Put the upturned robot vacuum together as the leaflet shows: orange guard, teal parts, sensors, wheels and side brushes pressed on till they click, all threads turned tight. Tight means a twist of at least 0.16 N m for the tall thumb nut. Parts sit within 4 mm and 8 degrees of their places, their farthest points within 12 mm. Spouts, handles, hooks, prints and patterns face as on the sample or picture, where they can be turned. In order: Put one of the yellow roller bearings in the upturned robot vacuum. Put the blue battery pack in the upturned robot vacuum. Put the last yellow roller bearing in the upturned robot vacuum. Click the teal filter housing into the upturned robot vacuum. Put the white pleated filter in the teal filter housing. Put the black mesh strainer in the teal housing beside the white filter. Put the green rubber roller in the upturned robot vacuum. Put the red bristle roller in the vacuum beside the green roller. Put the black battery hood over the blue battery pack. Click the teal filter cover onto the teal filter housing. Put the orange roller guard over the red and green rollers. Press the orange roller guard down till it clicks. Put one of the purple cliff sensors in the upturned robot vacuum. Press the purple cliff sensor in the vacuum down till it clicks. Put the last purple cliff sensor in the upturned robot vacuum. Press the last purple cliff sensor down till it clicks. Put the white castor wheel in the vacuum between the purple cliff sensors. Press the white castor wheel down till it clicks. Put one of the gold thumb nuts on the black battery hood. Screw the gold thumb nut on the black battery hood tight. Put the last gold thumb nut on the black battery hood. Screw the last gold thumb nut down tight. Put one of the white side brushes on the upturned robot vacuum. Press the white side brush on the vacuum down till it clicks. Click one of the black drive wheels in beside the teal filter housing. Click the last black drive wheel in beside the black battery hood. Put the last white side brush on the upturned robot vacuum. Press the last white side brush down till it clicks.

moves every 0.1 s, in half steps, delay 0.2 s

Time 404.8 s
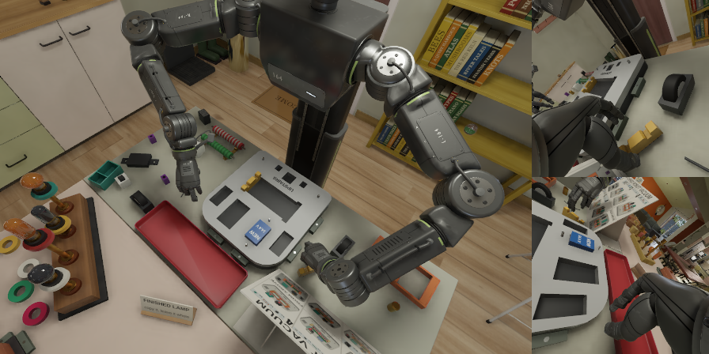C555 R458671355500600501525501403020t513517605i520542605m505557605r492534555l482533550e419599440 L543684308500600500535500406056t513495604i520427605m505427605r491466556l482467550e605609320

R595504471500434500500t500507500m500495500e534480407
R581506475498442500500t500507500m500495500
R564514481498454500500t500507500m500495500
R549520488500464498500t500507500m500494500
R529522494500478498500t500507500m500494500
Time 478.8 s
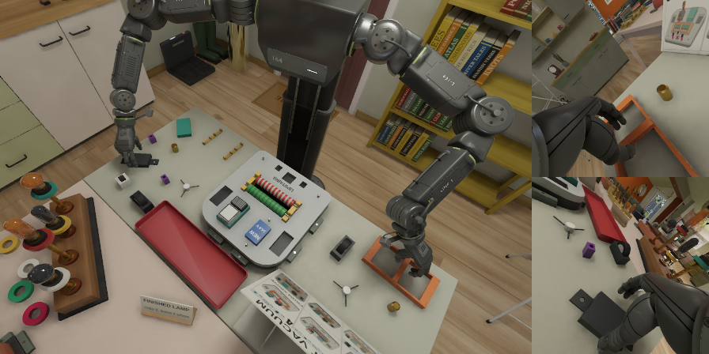C555 R391692404500600500500500400067t513499605i520578605m505579605r492534556l482533550e411599478 L608686308500600500428500569032t513483604i520439605m505439605r492466556l482467550e637607374

Rt500504500i500494500m500495500
Ri500494500m500495500
Rt500504500i500495500m500495500
Rt500503500i500495500m500495500
Rt500499500i499500500m500494500
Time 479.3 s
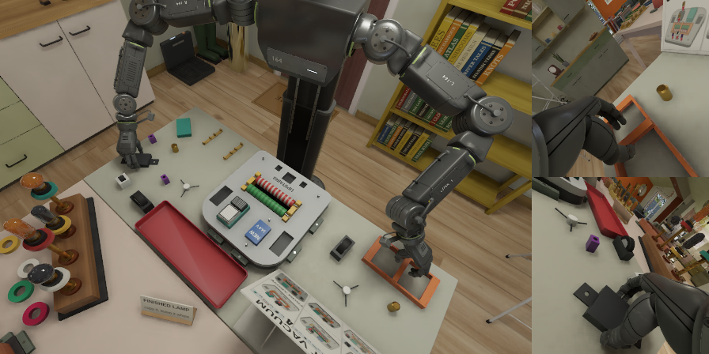C555 R391696404500600500500500400053t513504605i520570605m505571606r492534556l482533550e412603477 L607686308500600500428500569032t513483604i520439605m505439605r492466556l482467550e637607374

Rt500502500i500499500m500499499
Rt500510500i499496500m500497499r500500499l500500499
Rt501518499i500493499m500495498r500500497l501500498
R502490500t501518498i499492499m500493498
R506480497t501518498i499490499m500491498l501500498
R522466487500496500500r500500498l500500498
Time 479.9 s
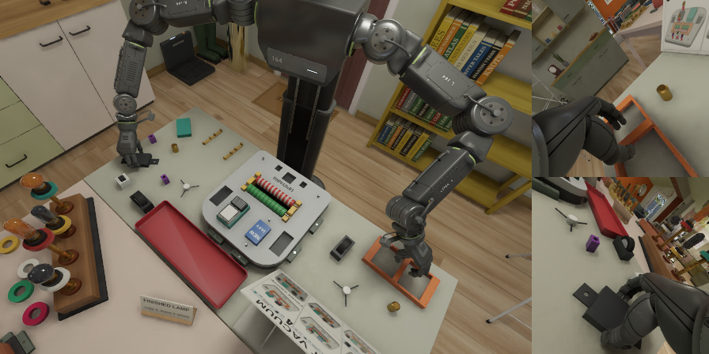C555 R391696404500600500500500400050t512506605i520568605m505568605r492534554l482533549e412603477 L608686308500600500428500569032t513483604i520439605m505439605r492466556l482467550e637607374

R541456474500490500500r500500498
R565444459500484500500r500500498l500500498
R582438449500480500500
R597440439500478500500r500500498l500501498e497474474
R606450432500476500500e498490470
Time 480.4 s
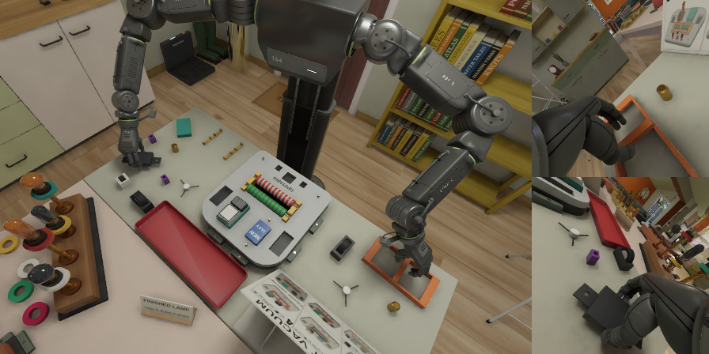C555 R396689400500600500504500400049t513506604i520568605m505568605r492534551l482533546e411597477 L607686308500600500428500569032t513483604i520439605m505439605r492466556l482467550e637607374

R612462429500476500500e499500460
R613470427500474500500r499501498l500501499
R615474426500474500500
R617474426500474498500
R617476426500474498500
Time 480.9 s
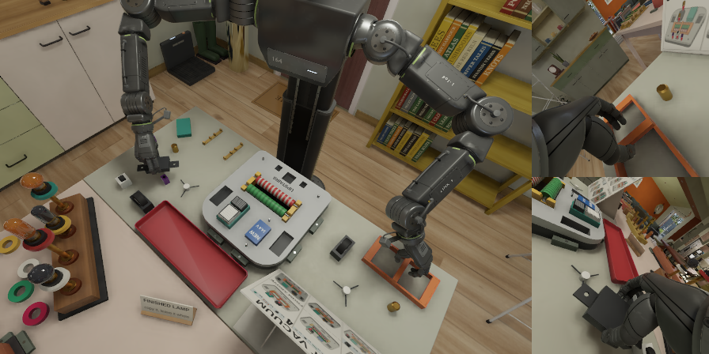C555 R419679386499600500522500402049t513506604i520568605m505568605r492534549l482534544e410594469 L608686308500600500428500569032t513483604i520439605m505439605r492466556l482467550e637607374

R617476426498474498500
R615476426498474500500e524496404
R616476428498474500500e530496403
R616476428500474500500e537492398
R616478428500474498500e545500397
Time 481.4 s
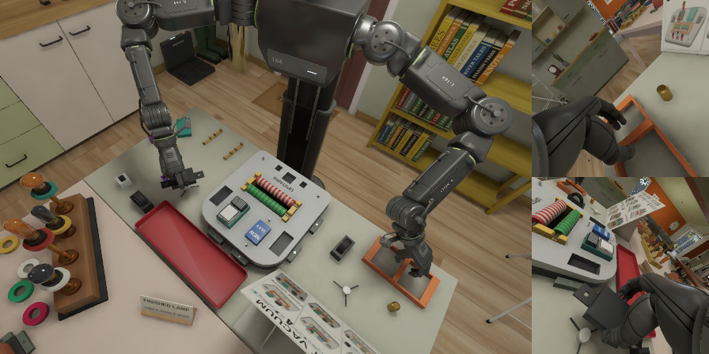C555 R444674369500600500540500409049t513506604i520568605m505568605r491535548l482535543e413593451 L608686308500600500428500569032t513483604i520439605m505439605r492466556l482467550e637607374

R617480426500474498500e551504400
R615484426498474498500e560512401
R615492426498472500500e568520404
R616496428498472500500e575526409
R616498428498474500500e583532412
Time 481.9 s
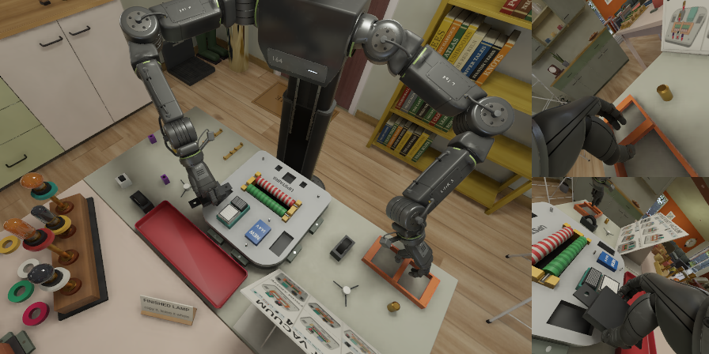C555 R469670353500600501558501418049t513506604i520568605m505568605r491535548l482535543e423593429 L608686308500600500428500569032t513483604i520439605m505439605r492466556l482467550e637607374

R610500431498476498500e587536422
R597512439498478498500
R580524449498482498500
R560534464498486500500
R541534474498490500500
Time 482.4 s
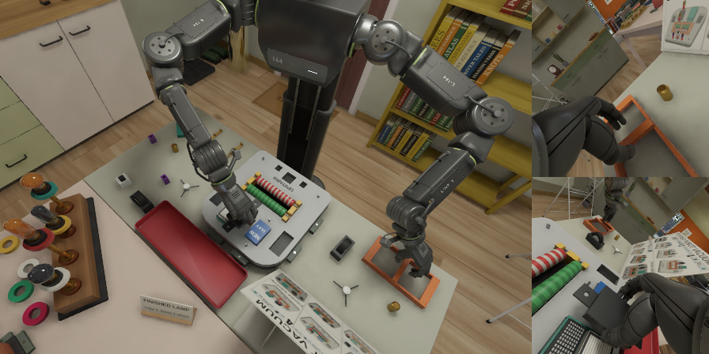C555 R493670337500600501573500431049t513506604i520568605m505568605r491535548l482535543e440599411 L608686308500600500428500569032t513483604i520439605m505439605r492466556l482467550e637607374

R522530487
R509522495
hold
R498504502
hold
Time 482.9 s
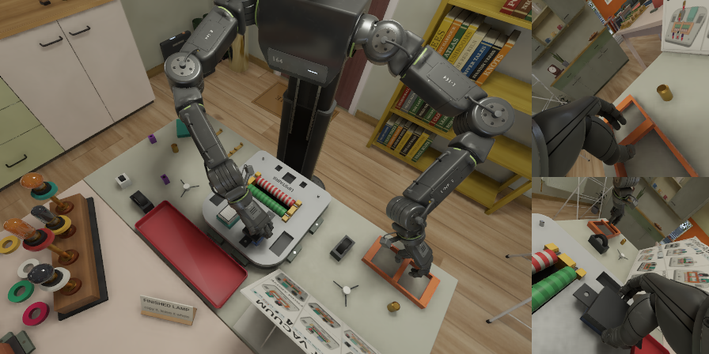C555 R503677331500600500577500437049t513506604i520568605m505568605r491535548l482535543e451608406 L608686308500600500428499569032t513483604i520439605m505439605r492466556l482467550e637607374

hold
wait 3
R495498507
hold
hold
hold
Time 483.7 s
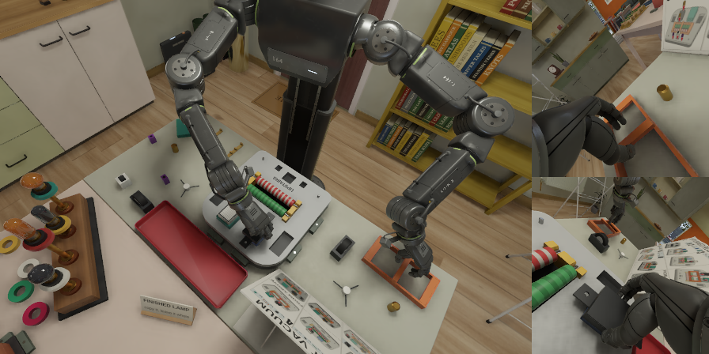C555 R502678331500600500577500437049t513506604i520568605m505568605r491535548l482535543e452608406 L608686308500600500428499569032t513483604i520439605m505439605r492466556l482467550e637607374

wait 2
R502500502502500498500
R502502502
R502504502
R500506502
R500510502
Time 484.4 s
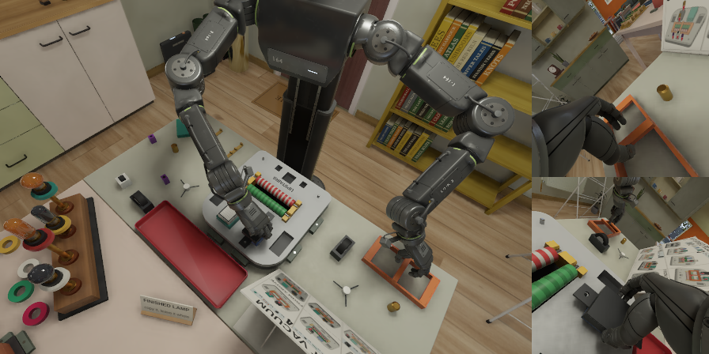C555 R502678331501600501577500437049t513506604i520568605m505568605r491535548l482535543e452609406 L608686308500600500428500569032t513483604i520439605m505439605r492466556l482467550e637607374

R500512502
R501512504
R501514504
R499518504
R498498502t500518499i500491499m499493500r500501499l500501499
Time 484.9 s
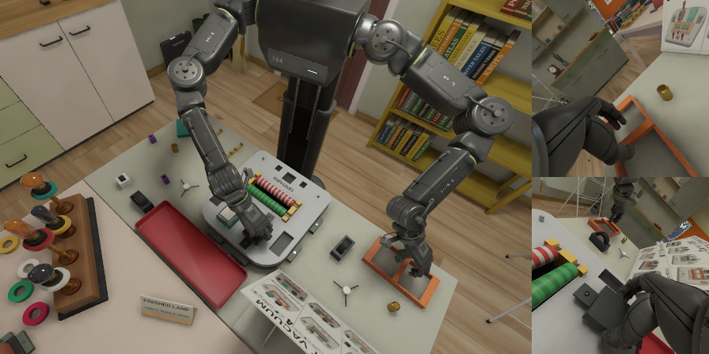C555 R503680331501600501577499437049t513506604i520567605m505567605r491535548l482535543e453610406 L608686308500600500428500569032t513483604i520439605m505439605r492466556l482467550e637607374

hold
hold
hold
hold
hold
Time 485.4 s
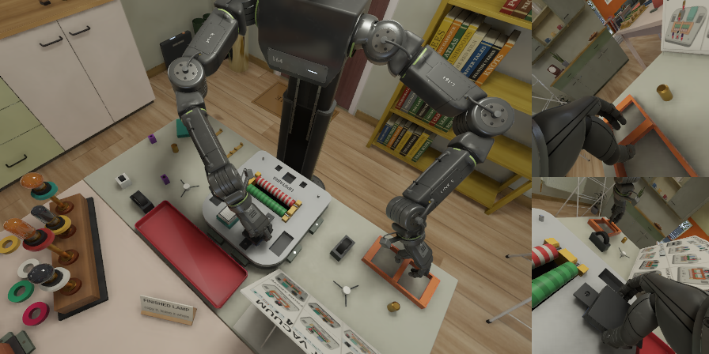C555 R502680330501600501577500437049t512506604i520567605m505568606r491535547l482536543e453610406 L608686308500600501428499569032t513483604i520439605m505439605r492466556l482467550e637607374

R501496504500500502500
R504492501501502504500t502518498m500492498r500501500
R504492501501502506500
R503496504
R499500504
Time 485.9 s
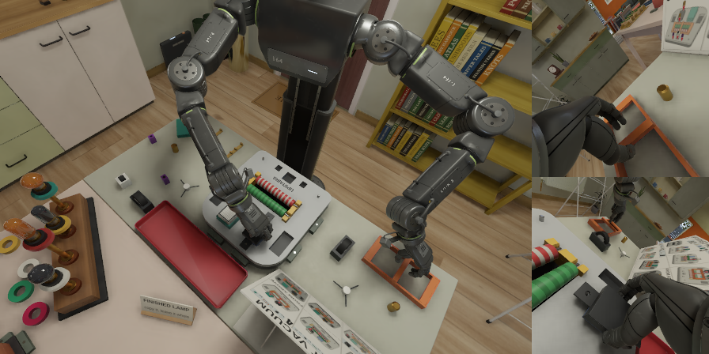C555 R503680331500600501577501436049t511506604i520567605m505568606r491535547l482536542e453610406 L608686308500600500428500569032t513483604i520439605m505439605r492466556l482467550e637607374

R496504503
R498504500
R502502500
R506500501t503518499
R504498503
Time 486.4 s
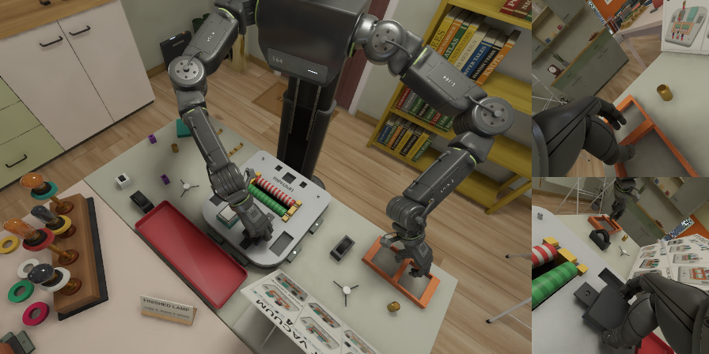C555 R503680330498600501577502436049t512506604i520567605m505567606r492536547l482536542e453609406 L608686308500600500428500569032t513483604i520439605m505439605r492466556l482467550e637607374

R503498508
R499498508
R497500508
R495500507
R495500505
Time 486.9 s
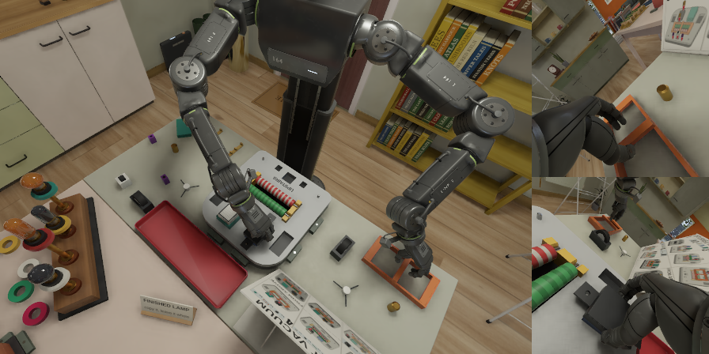C555 R503680330498600501577502436049t512506605i520567605m505567605r492536547l482536542e454609405 L608686308500600501428499569032t513483604i520439605m505439605r492466556l482467550e637607374

R496498501
R498500498
R502500498
R502502500
R503504504
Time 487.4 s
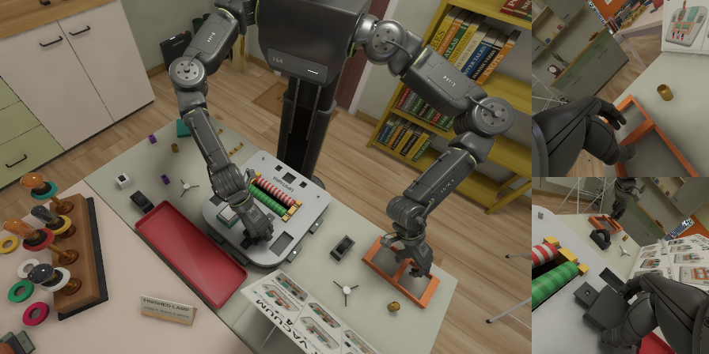C555 R503681330498600501577502436049t513506605i520567605m505568605r492536547l482536542e454610406 L608686308500600500428499569032t513483604i520439605m505439605r492466556l482467550e637607374

R501508506
R501510506
R499512504
R499512504
R501510504
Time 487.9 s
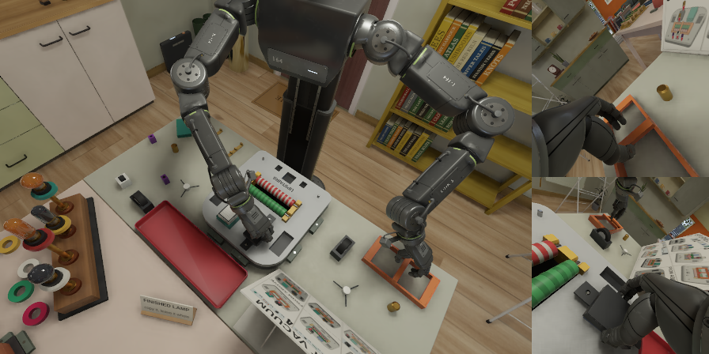C555 R503682330498600501577502436049t513506605i520567605m505568605r492536547l482536542e454611406 L608686308500600500428499569032t513483604i520439605m505439605r492466556l482467550e637607374

hold
hold
Rt500517499i499491499
R499498504t500508500i500496500m500496500
Rt501500500i501500500m501500500
Rt500499500i500501500m500501500
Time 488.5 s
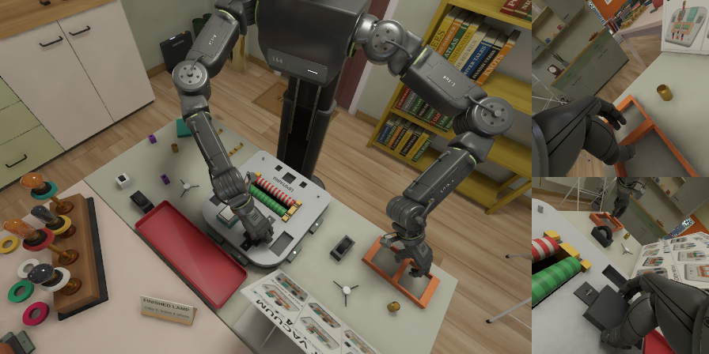C555 R503684331498600501577502436050t513506605i520568605m505568606r492536547l482536542e455612406 L608686308500600500428499569032t513483604i520439605m505439605r492466556l482467550e637607374

R501496504t500498500i500502500m500502500
R501490504t500498500i500502500m499502500
R499482504t500497500i500503500m500503500
R495466509500498500500t500492500i500510500m500511500r500500502l500499501
R488452518500496500500t500492500i500512500m500512500r500499503l501498503e470464504
R475440540500492500500t500496500r500497504l501498505
R458440564500486500500r500498505l500499503
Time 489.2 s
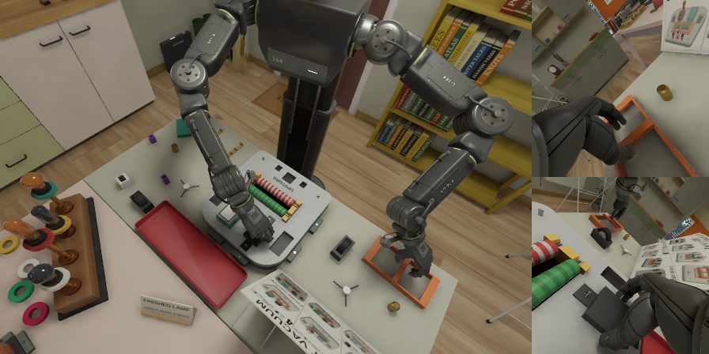C555 R503682331498600501577502436060t513501605i520573606m505573606r492536547l482536543e454611406 L608686308500600500428499569032t513483604i520439605m505439605r492466556l482467550e637607374

R441456590500480500500r500500503l501498503
R427474608500476498500r500500503l500499502e403482575
R423488619500474498500l501499502e408488583
R421496621502474498500r500500502
R421500621502474500500l500500501
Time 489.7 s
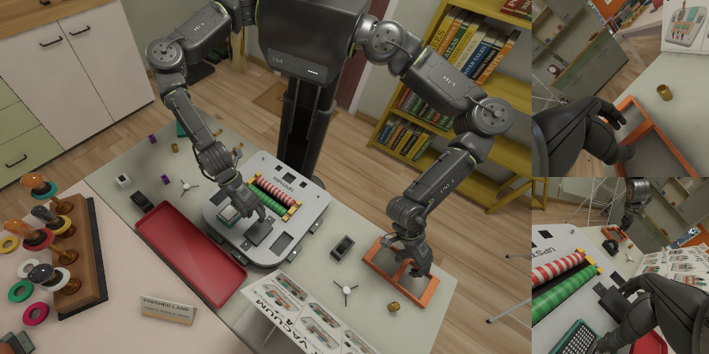C555 R494672344498600500583502445073t513497605i520582606m505582606r492534553l482532548e437602415 L608686308500600500428499569032t513483604i520439605m505439605r492466556l482467550e637607374

R421504621502474500500r500500501
R421510621502474500500
R421516621502472500500l500501501e451506603
R421522621502472500500e459502602
R421522621502472500500e465500605
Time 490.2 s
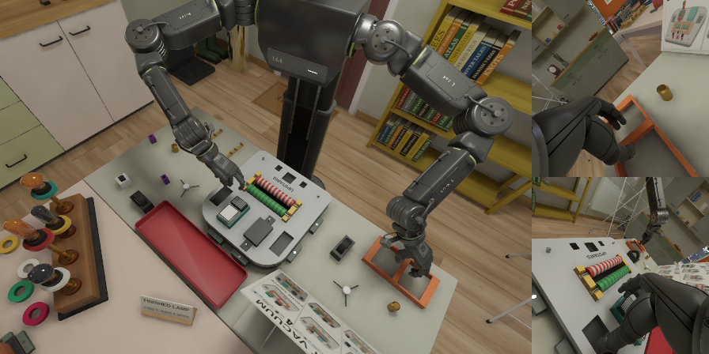C555 R477671369498600499592501461073t513497605i520582606m505582606r492534555l482532549e420602436 L608686308500600501428499569032t513483604i520439605m505439605r492466556l482467550e637607374

R421524621502474500500e473500602
R421524621502474500500e479496602
R421524619502474500500
R421524619502474500500
R423524619502472498500
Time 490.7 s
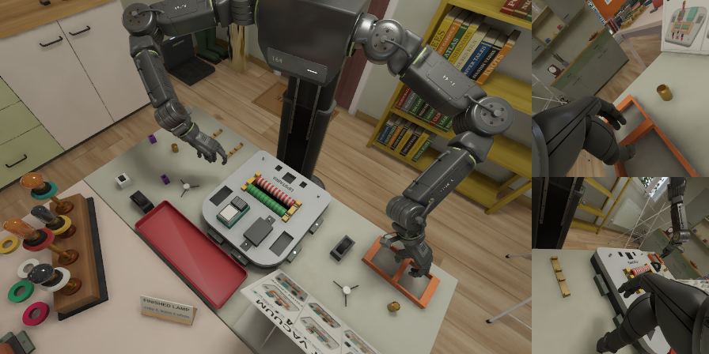C555 R460676395499600499598501480073t513497605i520582606m505582606r492534555l482533550e412601459 L608686308500600500428499569032t513483604i520439605m505439605r492466556l482467550e637607374

R421524621502472500500
R421524621502474500500
R421524621502474500500
R423524619502474500500
R426524615502474500500
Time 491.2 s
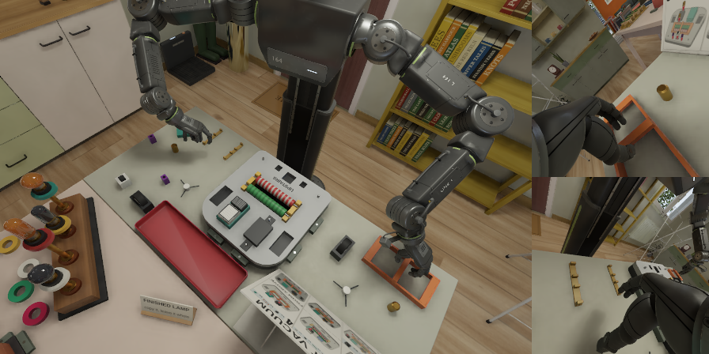C555 R443681420499600499600501500073t513497605i520582606m505582606r492534555l482533550e411600480 L608686308500600500428500569032t513483604i520439605m505439605r492466556l482467550e637607374

R433522604502476500500
R441520590502480500500
R453520573502484500500
R465524555502488502500
R480524533
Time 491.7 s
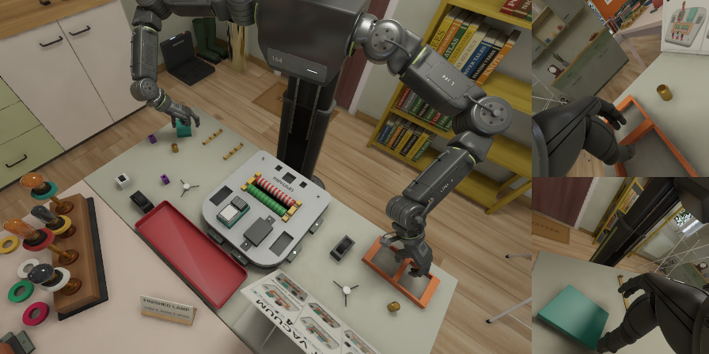C555 R428686442500600499599500517073t513497605i520582606m505582606r492534555l482533550e414597493 L608686308500600500428500569032t513483604i520439605m505439605r492466556l482467550e637607374

R492520515
hold
hold
hold
R500500502
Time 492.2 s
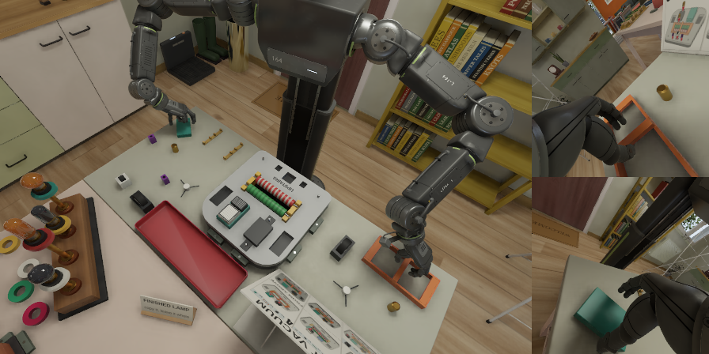C555 R423690449500600500597500522073t513497605i520582606m505582606r492534555l482533550e414597494 L607686308500600500428500569032t513483604i520439605m505439605r492466556l482467550e637607374

hold
R500502502t500502500i500498500m500498500
R502514500t500504500i500496500m500496500
R504528499498500498500t500504500i500496500m500496500
R504532499t499504500i500496500m500496500e495510476
R502526500t499504500i500496500m500495500
R500514502t500504500i500496500
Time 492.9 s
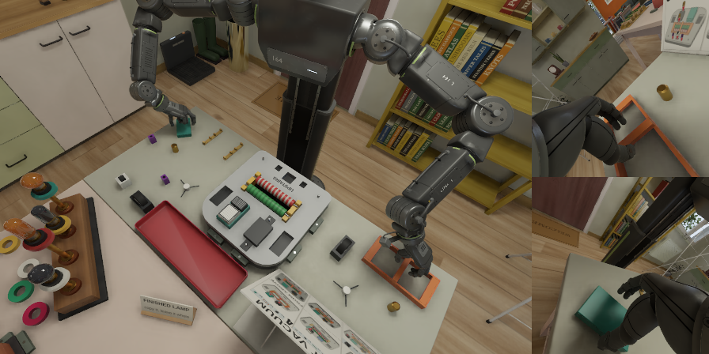C555 R424693449500600500597500522066t513500605i520579606m505579606r492534555l482533550e414598493 L608686308500600500428500569032t513483604i520439605m505439605r492466556l482467550e637607374

R500506502t500504500i500496500m500495500
Rt500504500i500496500m500495500
Ri500496500m500495500
Rt500504500i500496500m500495500
Rt500499500i500496500m500500499
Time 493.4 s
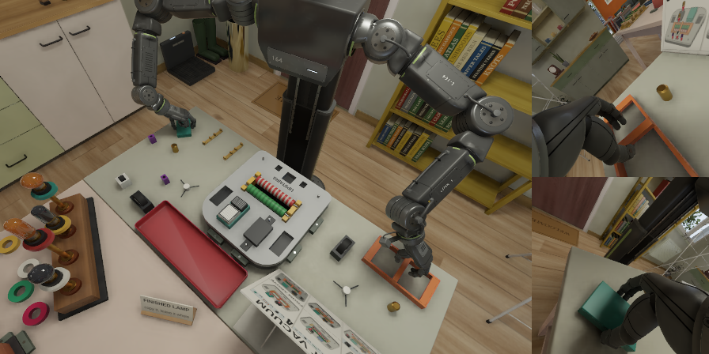C555 R424696449501600499597500522054t513506605i520572606m505572606r492534555l482533550e413599490 L608686308500600500428500569032t513483604i520439605m505439605r492466556l482467550e637607374

Rt500502500i499500500m500499500
Rt500509500i499497500m500496499r500500499l500500499
R502490500t501516499i499495500m500492499r500500497l501500498
R503480496t501518498i500492499m500491498
R512464482500504500500i500491499m500490498l501500498
R522450465500510500500r500500498l500500498
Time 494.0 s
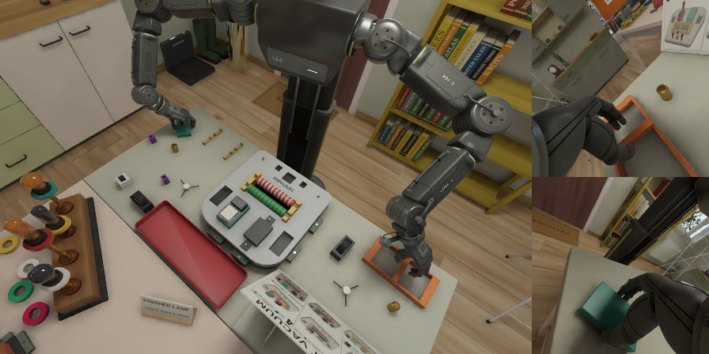C555 R424696449500600499597500522051t513507605i520571606m505570605r492534554l482533549e413599490 L607686308500600500428500569032t513483604i520439605m505439605r492466556l482467550e637607374

R533436445500516500500r500500498
R545428426500518500500t500517498r500500498l500500498
R555440408500522500500
R561458395500526500500r500500498l500501498
R566474388500530498500
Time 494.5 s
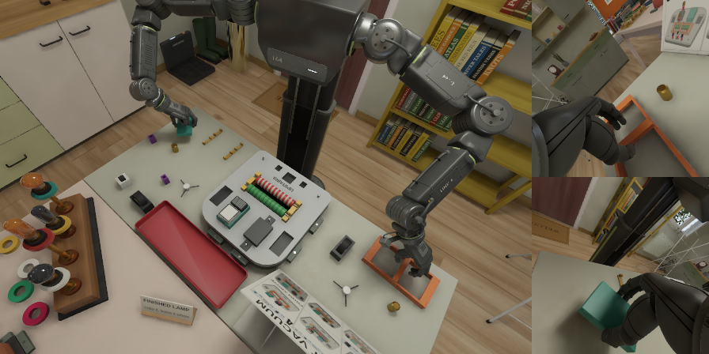C555 R430684438500600500599500514050t513507604i520570605m505570605r492534551l482533546e413597492 L608686308500600500428500569032t513483604i520439605m505439605r492466556l482467550e637607374

R568480386500530498500e489510429
R568482386498530498500r500501498l500501498
R568482386498530500500
R568480386498530500500
R568480386498530500500
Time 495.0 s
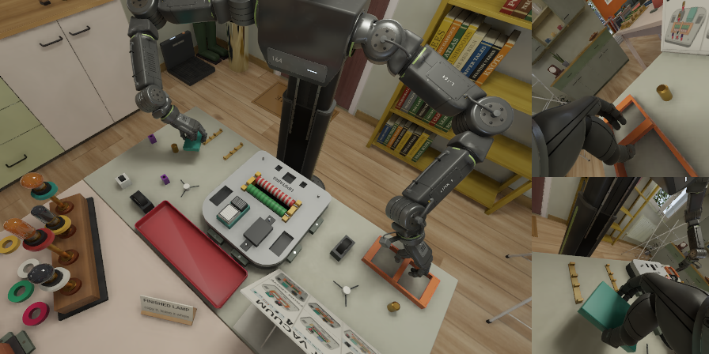C555 R444678414500600500600500492050t512507604i520570605m505570605r492534548l482535544e411599479 L607686308500600500428500569032t513483604i520439605m505439605r492466556l482467550e637607374

R568482386498530498500t502517499r499501499e508506406
R566482386498530498500
R566480386498530500500
R566480386498530500500
R568480386498530500500
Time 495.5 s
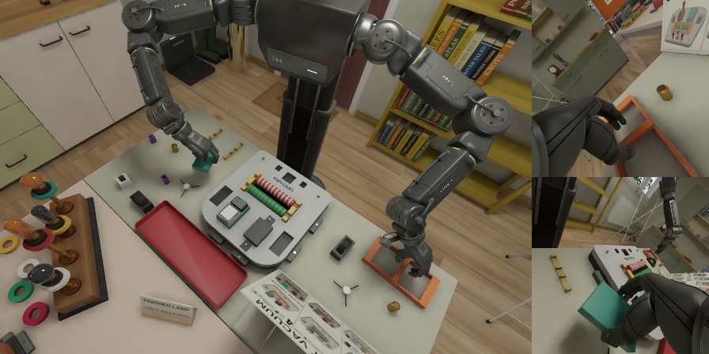C555 R458674389500600500596500470050t513507605i520570605m505570605r491535547l482535543e412601459 L608686308500600500428500569032t513483604i520439605m505439605r492466556l482467550e637607374

R568482386498530500500e539496396
R568486384498530500500e545492397
R566490386498530500500e551492400
R559498397498526500500t500518498r500501500e555500410
R553504410498524500500e554502422
